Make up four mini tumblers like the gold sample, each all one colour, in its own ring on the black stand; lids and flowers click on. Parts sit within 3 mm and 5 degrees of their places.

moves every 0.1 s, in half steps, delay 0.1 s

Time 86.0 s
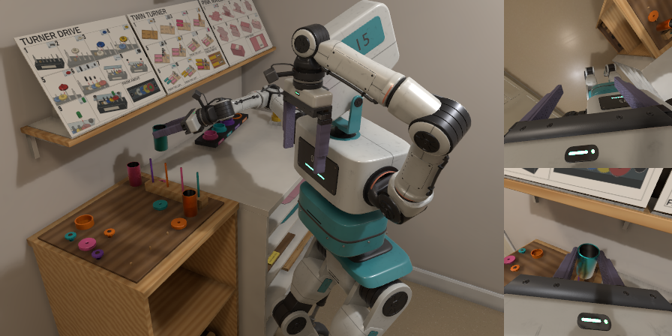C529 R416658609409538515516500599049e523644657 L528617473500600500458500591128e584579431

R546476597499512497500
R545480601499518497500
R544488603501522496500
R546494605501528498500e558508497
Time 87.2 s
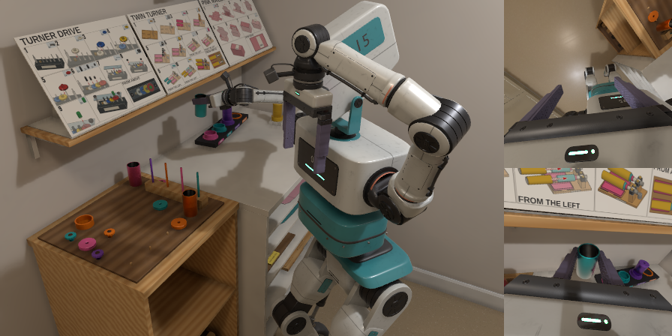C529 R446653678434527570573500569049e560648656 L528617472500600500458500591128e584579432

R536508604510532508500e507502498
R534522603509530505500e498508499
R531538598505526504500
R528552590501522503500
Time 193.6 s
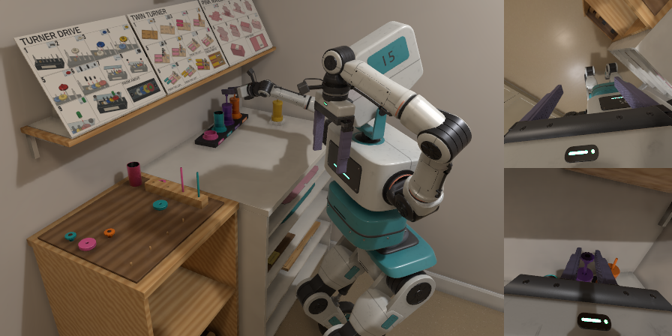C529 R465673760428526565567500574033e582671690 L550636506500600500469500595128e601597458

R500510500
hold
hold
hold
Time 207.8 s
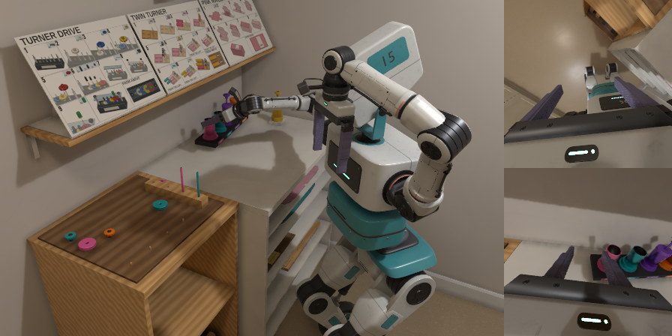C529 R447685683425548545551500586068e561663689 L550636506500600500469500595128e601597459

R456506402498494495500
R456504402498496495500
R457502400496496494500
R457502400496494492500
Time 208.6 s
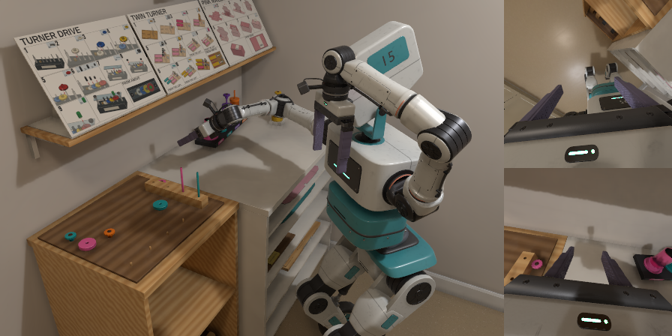C529 R430686642427556538546500589068e526660674 L550636506500600500469500595128e601597459

R459500401498498495500
R461500399498500495500
R463500400498500495500
R465500401499500497500
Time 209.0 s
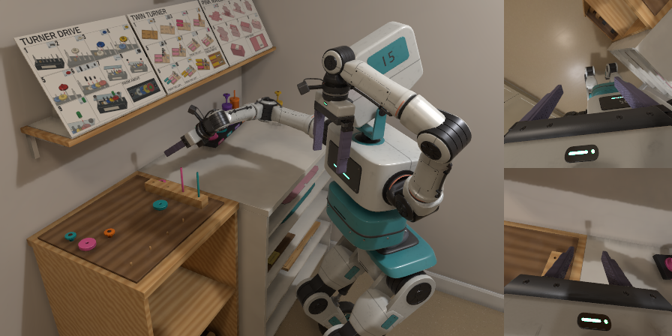C529 R420686617430561536545500589068e507658651 L550636506500600500469500595128e601597459

R468500400498502499500
R470502398498504499500
R475504398499506502500
R483512399502508505500e478492388
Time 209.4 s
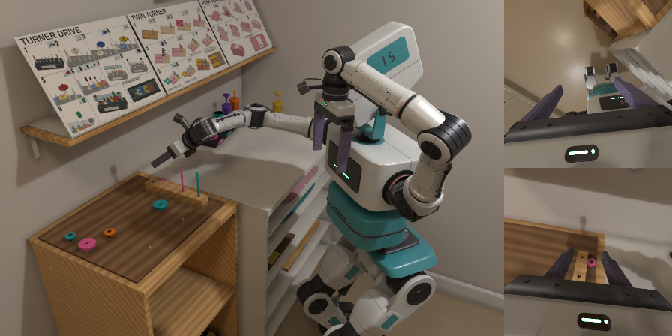C529 R413686597432563537547500588068e500657634 L550636506500600500469500595128e601597459

R490520403506510508500e487500387
R499528417508512513500
R512544436509512516500
R520556460512512519500
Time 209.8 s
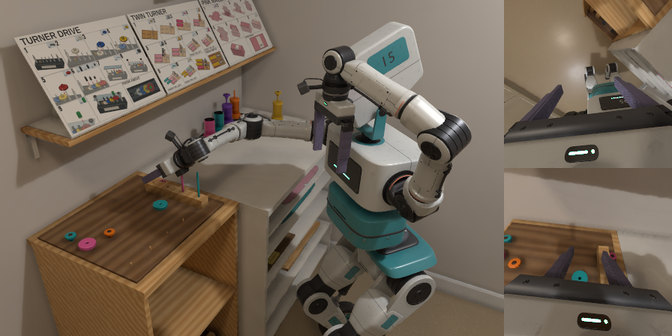C529 R412692574431556546556499583068e497659606 L550636506500600500469500595128e601597459

R524560479514512522500
R524552493511508517500
R517538500509506512500
R511524500506504506500
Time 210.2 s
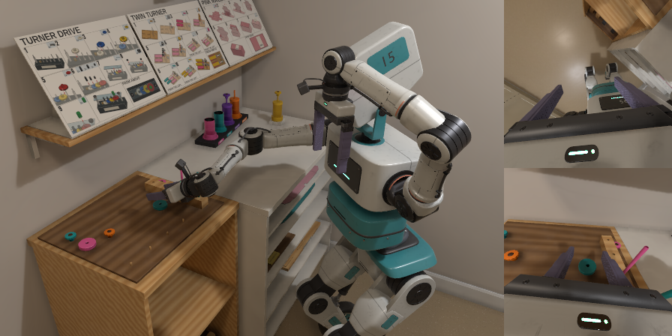C529 R417704571429542556562500579068e498668599 L550636506500600500469500595128e601597459

R506514500503502503500
R504506501
hold
hold
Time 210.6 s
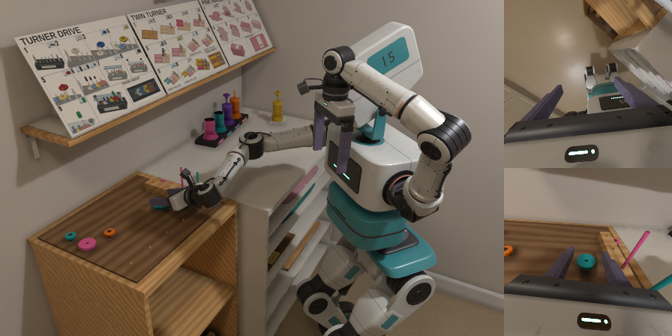C529 R418706570428539558563500578068e498669599 L550636506500600500469500595128e601597459

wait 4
R498500499
hold
hold
hold
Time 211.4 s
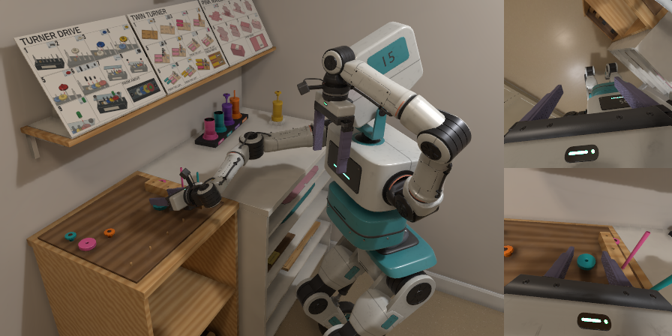C529 R418706570428539558563500578068e498669598 L550636506500600500469500595128e601597459

R496508505
R493520508
R490526509
R491528507
R495522502
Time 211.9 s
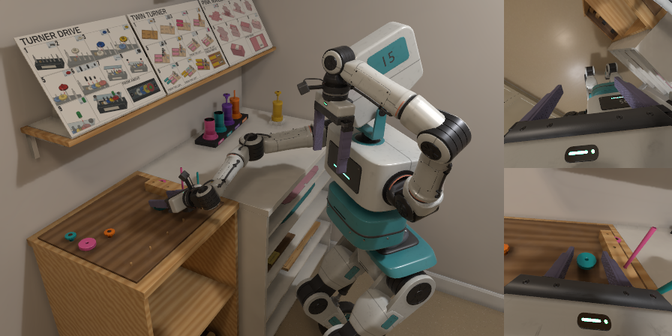C529 R416711572429539558563500578068e498672599 L550636506500600500469500595128e601597459

R497514501
hold
R500502500
R500500500500500500471
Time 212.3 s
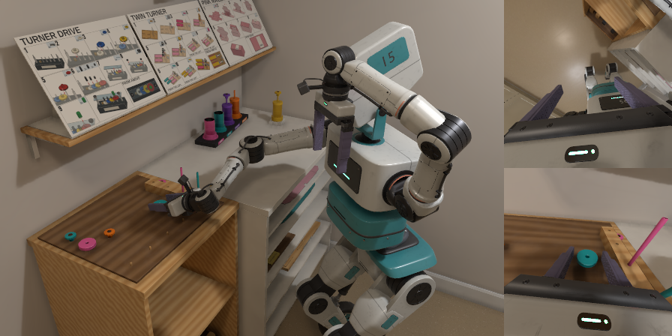C529 R415713572429539558563500578068e498673598 L550636506500600500469500595128e601597459

hold
hold
hold
hold
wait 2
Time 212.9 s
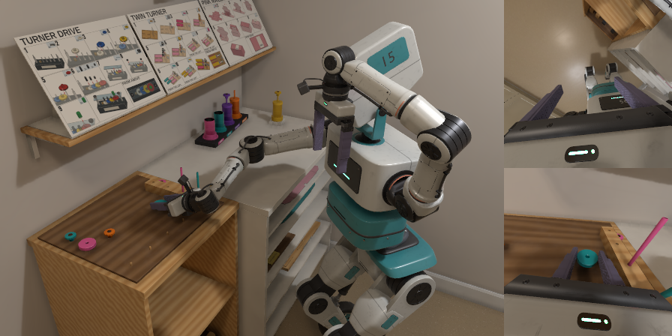C529 R415713572429539558563500578051e498673598 L550636506500600500469500595128e601597459

hold
R500482500
R498460499
R487438493499494497500
R476422489498488495500
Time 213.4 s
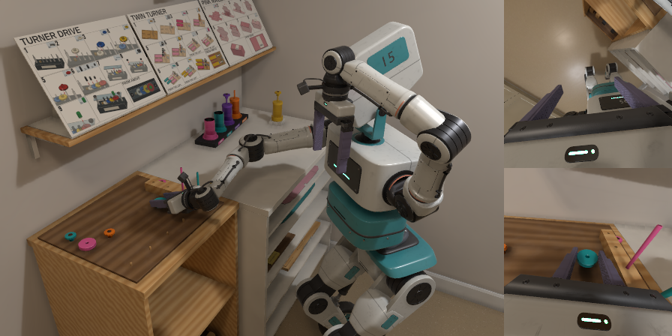C529 R415707572428539557562500578051e498669599 L550636506500600500469500595128e601597459

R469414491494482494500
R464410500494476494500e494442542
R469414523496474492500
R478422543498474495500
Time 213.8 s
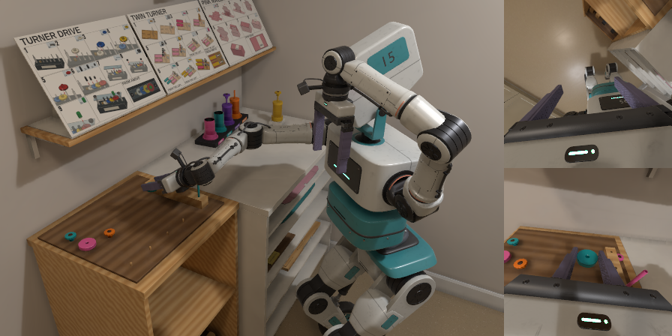C529 R408688571423545545550500587051e497657609 L550636506500600500469500595128e601597459

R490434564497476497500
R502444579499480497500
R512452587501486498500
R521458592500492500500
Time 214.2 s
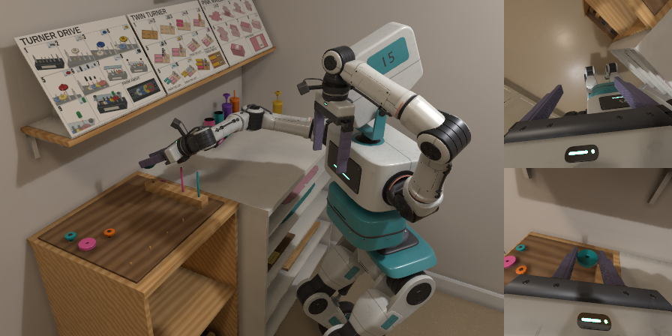C529 R407674586417547530534500594051e500652634 L550636506500600500469500595128e601597459

R526466594
R530472595500500500500
R534476597
R536478597500502500500
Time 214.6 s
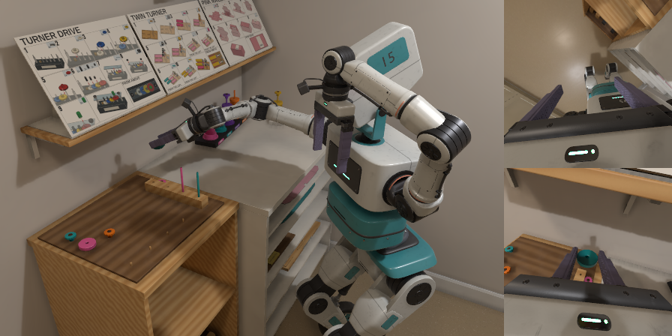C529 R413667607416547528531500595051e509652654 L550636506500600500469500595128e601597459

R538480598502504501500e553498572
R540482597502506501500
R543482596500508500500
R542484597500508500500
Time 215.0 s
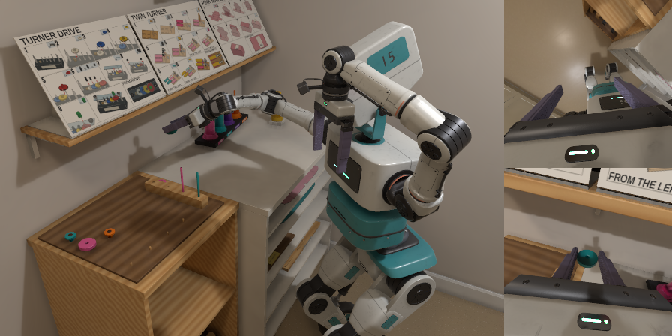C529 R422662629417546530534500594051e521653669 L550636506500600500469500595128e601597459

R542484597500508500500
R545486596500508500500
R545488596502508501500
R545490596502508501500
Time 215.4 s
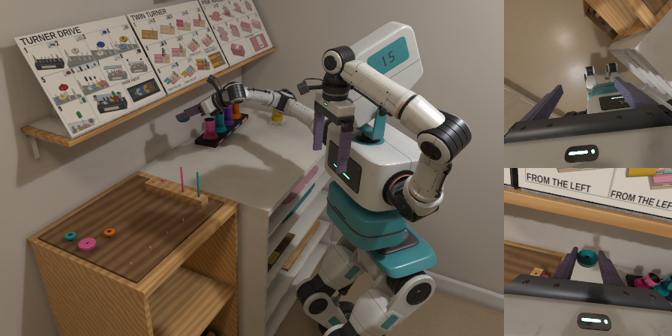C529 R431659651418546535539500592050e535657680 L550636506500600500469500595128e601597459

R546492597500510500500
R547492595499510502500
R547496595501510503500
R548500598502510501500
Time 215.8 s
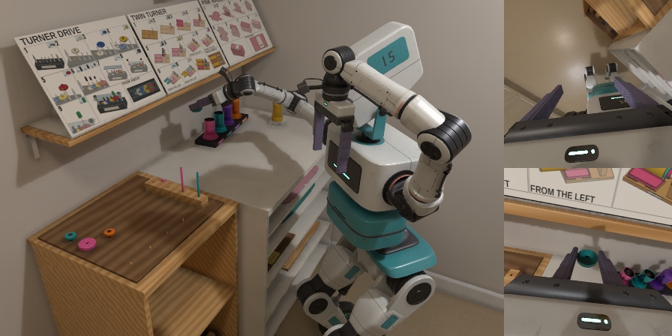C529 R442657672420545540545500589050e550662687 L550636506500600500469500595128e601597459

R549502596502510501500
R547504595501510503500e564530512
R547510595501508503500e565532508
R547512595501508503500e562532505
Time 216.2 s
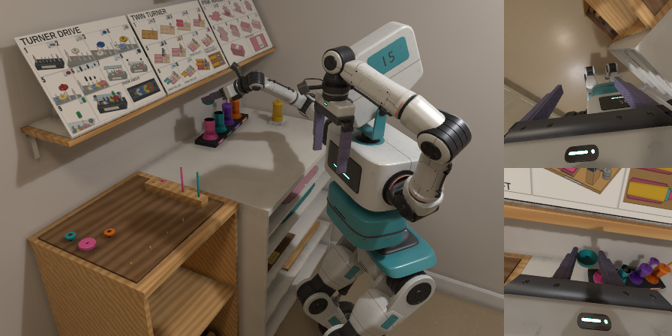C529 R452658694423543546551500586050e565668690 L550636506500600500469500595128e601597458

R547516595501508503500
R545522596503510503500
R539528594503510503500
R531536592503508503500e544518494
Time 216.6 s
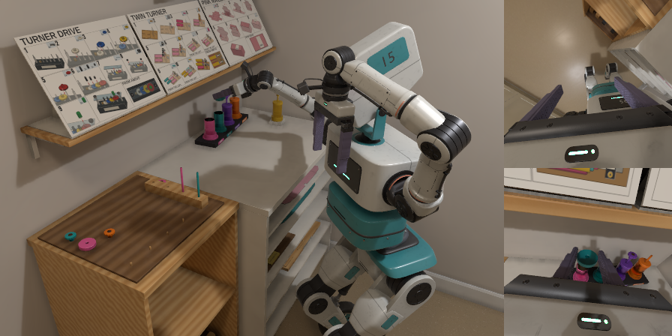C529 R461662712424541551556500583050e575673690 L550636506500600500469500595128e601597459

R517546578e532518494
R501552564502504501500e518512496
R482556546e503506499
R470556532e491500501
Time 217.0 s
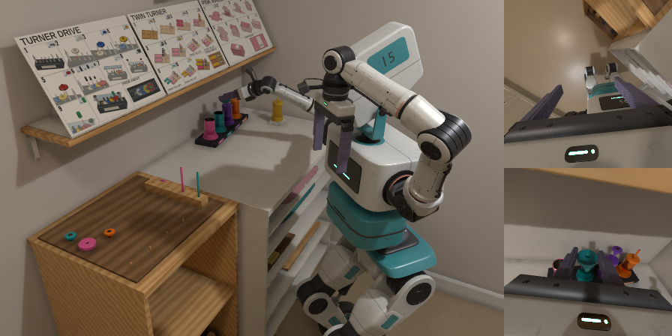C529 R464673731426539555560500580050e583676689 L550636506500600500469500595128e601597459

R472546520e491500501
R480534514e489502500
R487522508
R492512504
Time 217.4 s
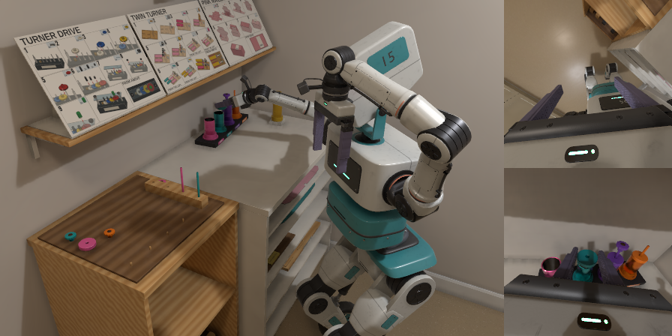C529 R459682736427539555560500580050e580676689 L550636506500600500469500595128e601597459

R497506501
hold
hold
R492506506
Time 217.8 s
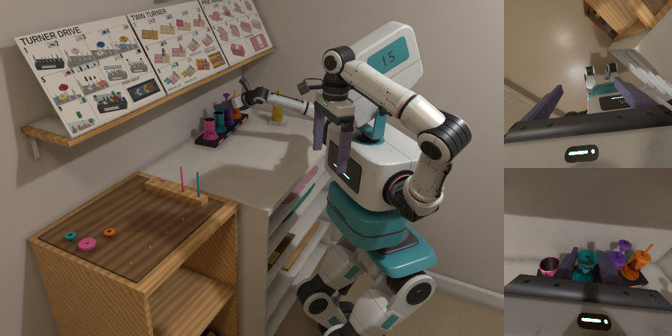C529 R458683736427539555560499580050e580676689 L550636506500600500469500595128e601597459

R485514512
R488520509
R495520502
R500518500
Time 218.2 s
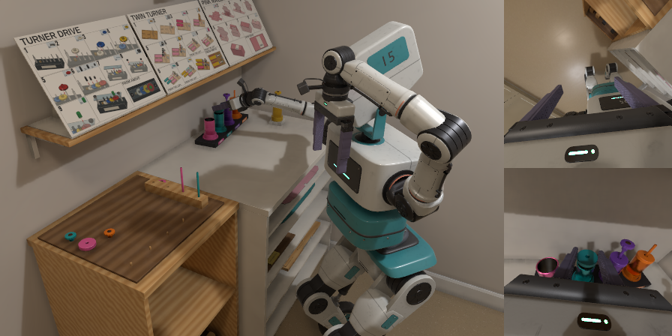C529 R456686738427539555560500580050e578676689 L550636506500600500469500595128e601597459

R500518500
R500518500
R500520500498500499500
hold
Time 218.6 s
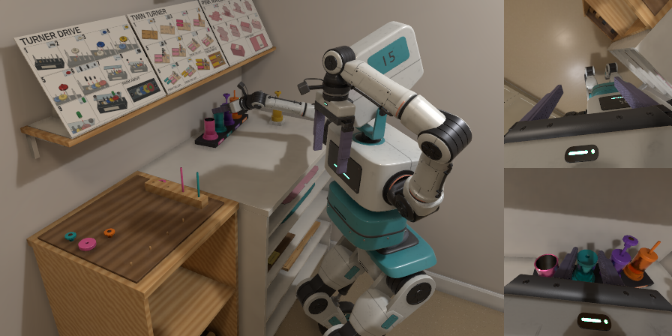C529 R456689738426538556560499580050e579676689 L550636506500600500469500595128e601597459

hold
R499508502
R499500502
hold
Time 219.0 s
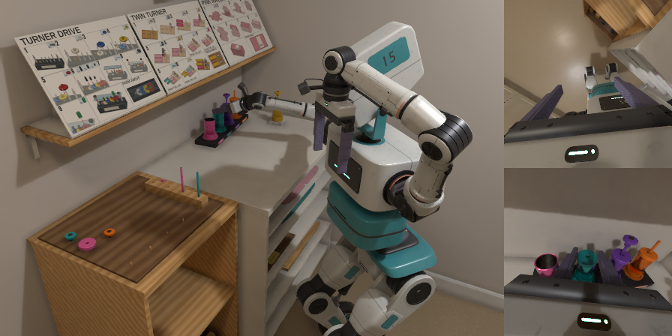C529 R456689738426539555560500580050e579675689 L550636506500600500469500595128e601597458

hold
R500502500
hold
hold
R500502500500500500518
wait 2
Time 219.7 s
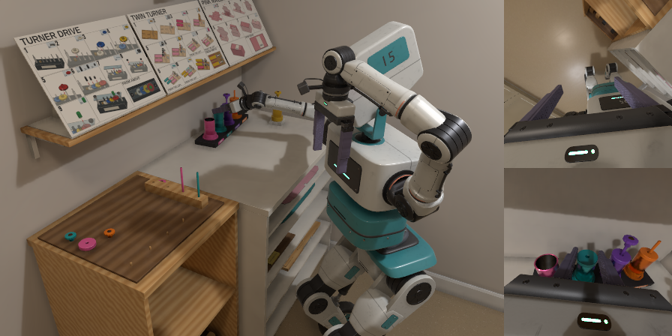C529 R456689738426539555560500580050e579675689 L550636506500600500469500595128e601597459

hold
hold
hold
hold
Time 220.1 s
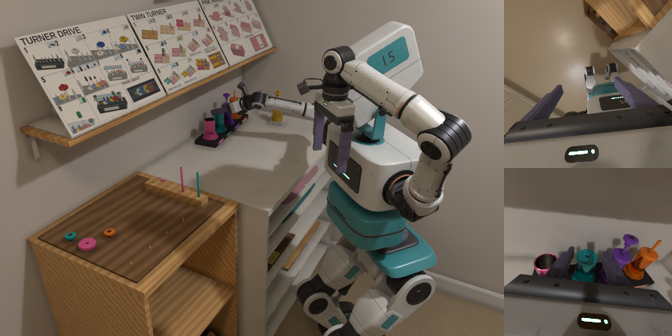C529 R456689738426539555560500580068e579675689 L550636506500600500469500595128e601597459

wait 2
R506482496e503506499
R515460488e507508498
R526442480500496500500
R536430470500490500500
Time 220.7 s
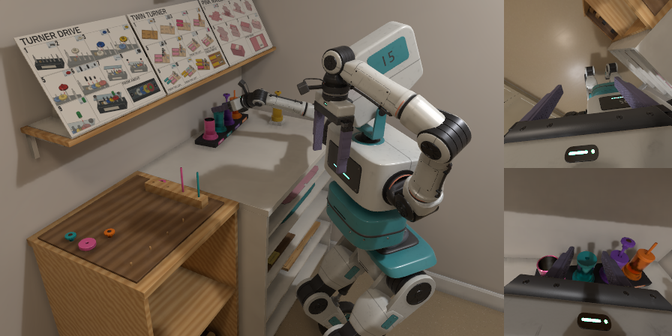C529 R458683736426539555560500580068e581676689 L550636506500600500469500595128e601597459

R544430452498482495500e531500496
R546436436493478489500e522498497
R535444419489482483500e497484503
R518456407488490479500e469472508
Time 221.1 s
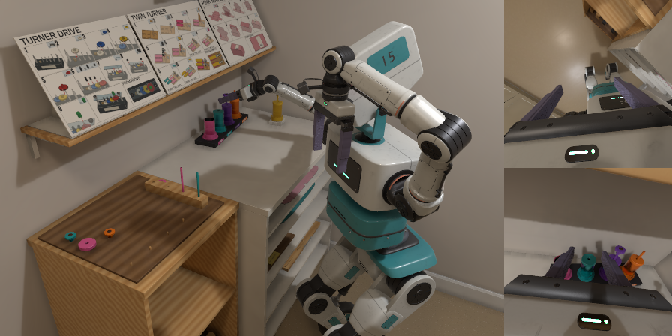C529 R468668724422545544549500587068e585675689 L550636506500600500469500595128e601597459

R497472399490500481500e450466510
R481486398492508487500e432470508
R467502401498512495500e435474505
R459516407502512505500
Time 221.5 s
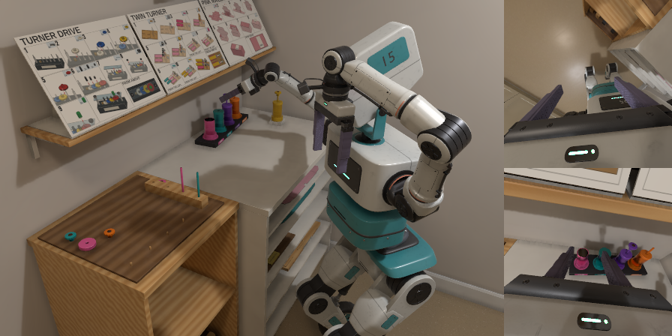C529 R467663702428556541550500587068e573668690 L550636506500600500469500595128e601598459

R462528416508508513500
R466532429512504519500
R474530448510500519500
R482522466508498513500
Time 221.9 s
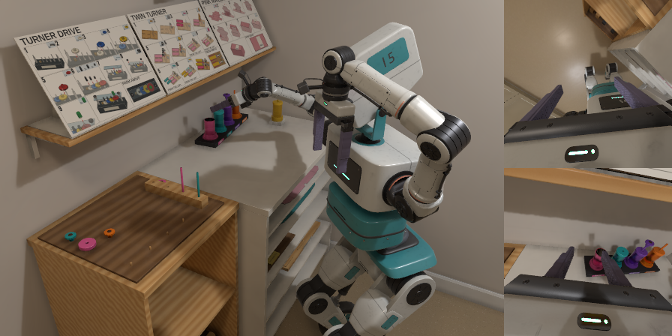C529 R459669685425545549555500584068e568666690 L550636506500600500469500595128e601597459

R491512482
hold
R500500500500498500500
hold
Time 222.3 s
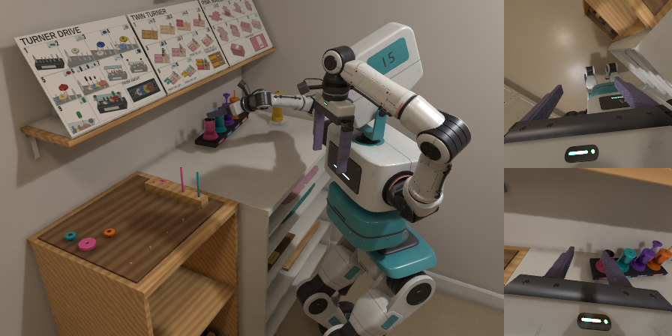C529 R457671682423540550554500584068e568665690 L550636506500600500469500595128e601597459

hold
B500500501
B501500506
B504500517
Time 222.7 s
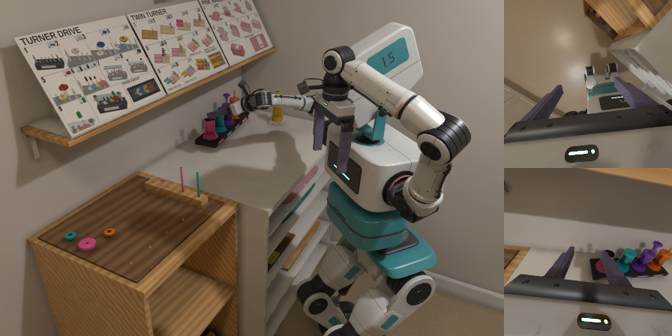C529 R457671681423540549553500585068e567665690 L550636506500600500468500595128e601598459

B507500529
R497500497 B509500540
L501500498 B511501550
B513501559
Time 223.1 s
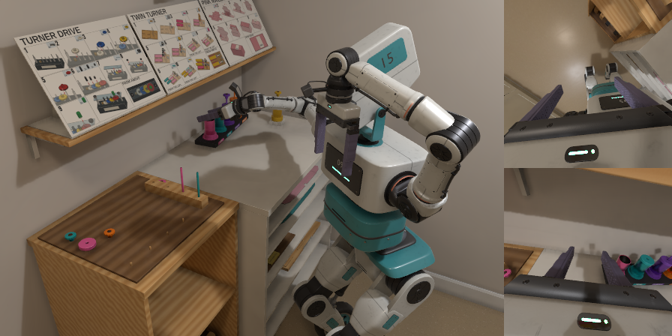C529 R442671665418540541545500590068e548665683 L553636500500600500459500591128e610598458

R499500497 B515501566
B516501571
B516501574
B516501575
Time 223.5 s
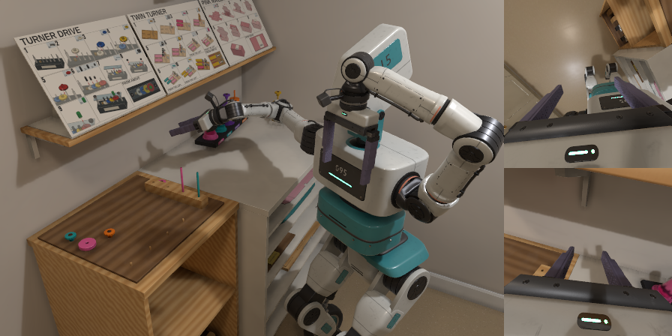C529 R417671625411540523525500597068e516665665 L560636487500600500441500581128e625598458

B516501574
B516501572
B515501567
B513501560
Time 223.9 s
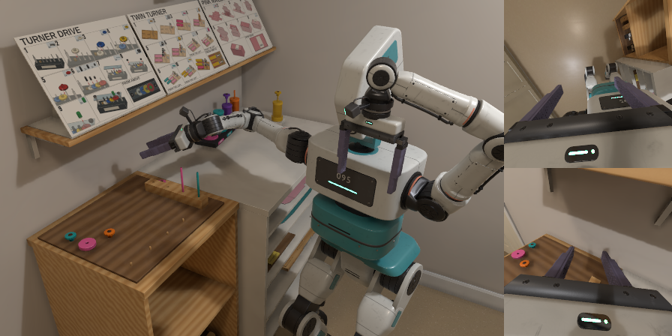C529 R401671578408540503503500600068e489665640 L571636476500600500424500565128e641598462

B511501552
B509500543
B507500532
R499500502 B505500521
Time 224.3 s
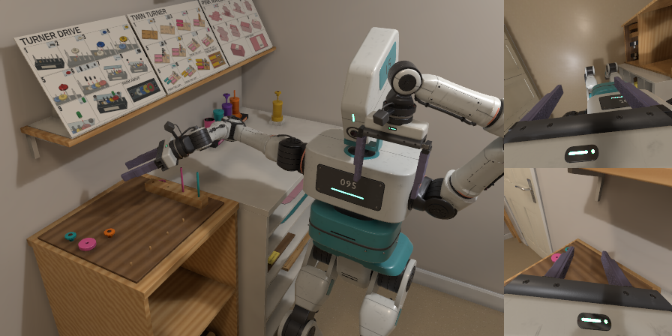C529 R396671546409540489488500599068e475665622 L580636470500600500415500553128e650598466

R501500504
R501500504 L497500501
hold
L500500500
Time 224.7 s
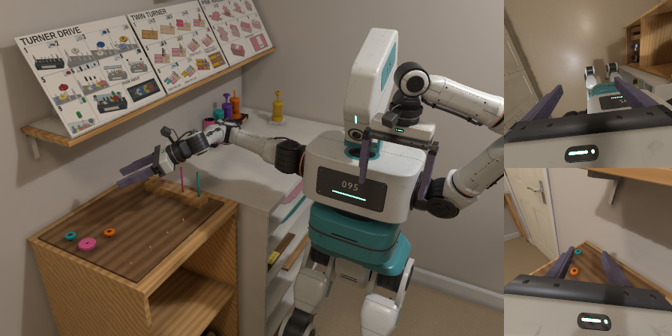C529 R396671541409540487485500599068e474665620 L581636469500600500414500551128e651598467

hold
hold
hold
R491510488
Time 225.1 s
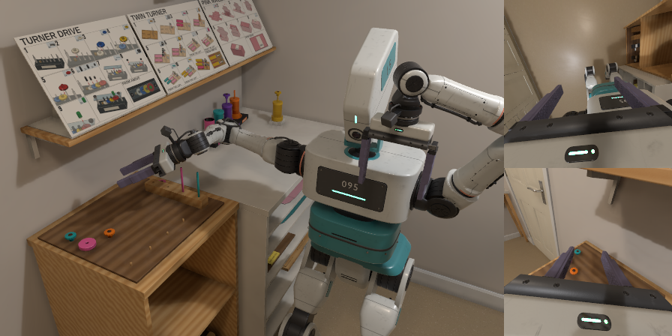C529 R396671541409540486485500599068e474665620 L581636469500600500414500551128e650598467

R480522472499502497500
R469532455500504494500
R461536442501506490500
R454530431502510484500
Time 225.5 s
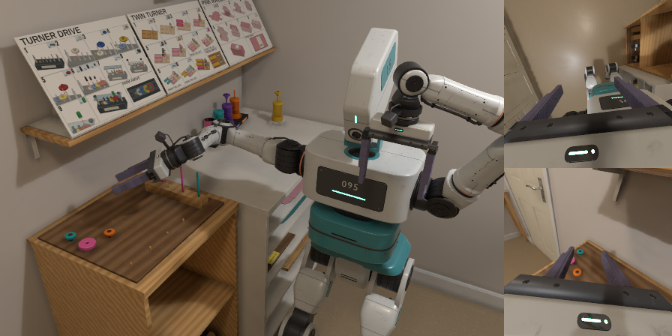C529 R391676533411543488487500599068e466663610 L581636469500600500414500551128e650598467

R453522422501514479500
R455512416502520477500
R455504416500524481500
R459502418500528489500e470480356
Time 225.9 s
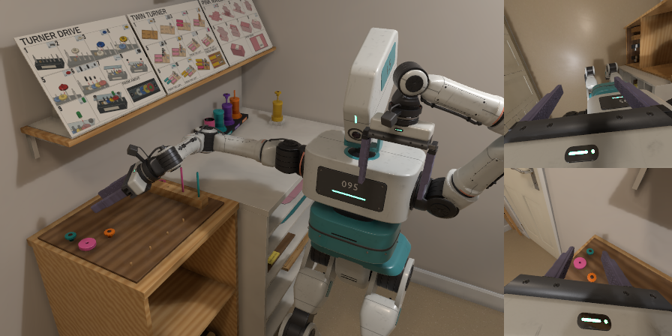C529 R380681516418557500500500600068e454661582 L581636469500600500414500551128e651598467

R463506423500530500500e485482361
R468510440502526513500
R475520462505520523500
R483528483506514525500
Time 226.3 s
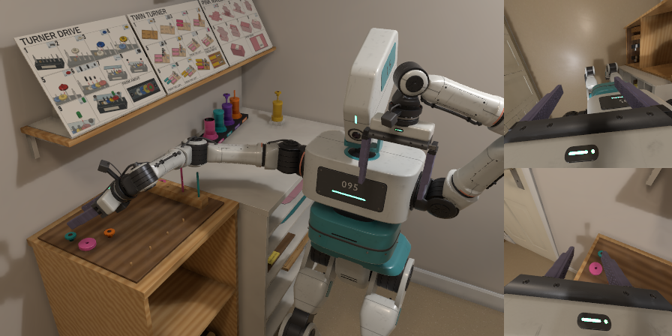C529 R372683501418555518521500598068e452659557 L581636469500600500414500551128e650598467

R487536500505508523500
R493548521504504518500
R499560540502504513500
R504564550502510507500
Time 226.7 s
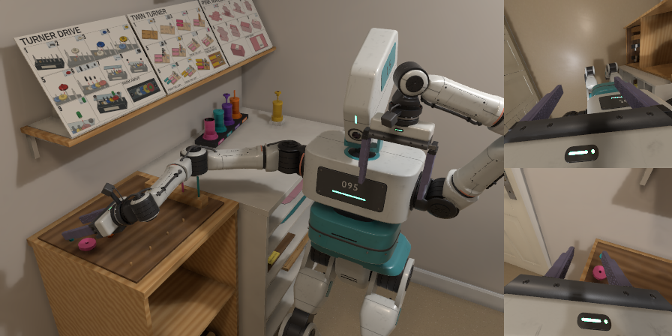C529 R370692503412541525527500596068e452665559 L581636469500600500414500551128e650598467

R505562551501518503500
R506548542500518500500
R505534529500514500500
R502520520500510500500
